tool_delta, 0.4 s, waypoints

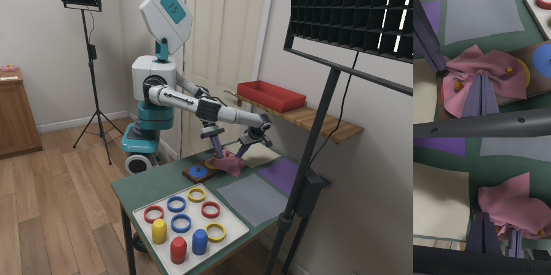R 226 661 1048, -25 91 33, -82 -1 -57, 2. L 126 675 1040, 38 76 -53, -82 2 -57, 2. Base. Camera 723, 4 48 88, 100 -8 0

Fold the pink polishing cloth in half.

R503490500502501499498 L478503516498493499498 B500500500
